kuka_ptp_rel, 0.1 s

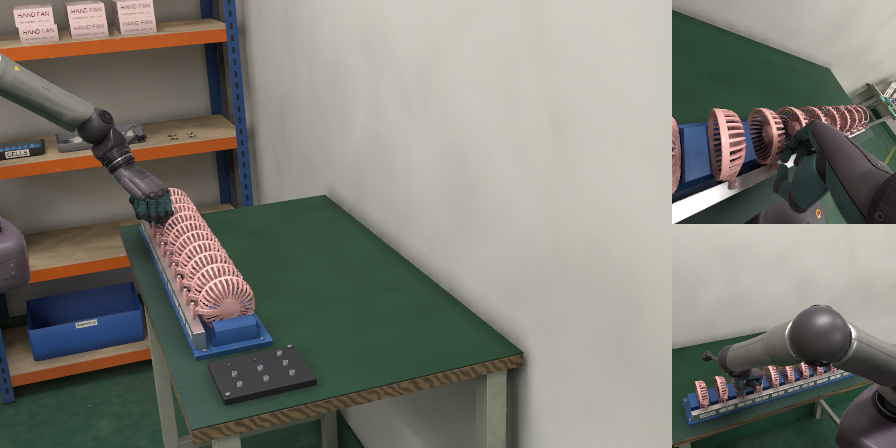R joints -72 59 -52 99 12 44 93, 490 181 851, 0 5 -100, 41 -91 -5, 0, tips 18 34 107, 19 52 108, 6 44 69, -10 40 61, -20 38 56. Torso joints 677. Base. Camera -249 -1376 1408, 58 74 -32, 77 -63 -5

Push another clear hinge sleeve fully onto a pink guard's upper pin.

PTP_REL {A1 -0.04, A2 -0.11, A3 -0.07, A4 0.01, A5 -0.05, A6 0.08, A7 -0.03}
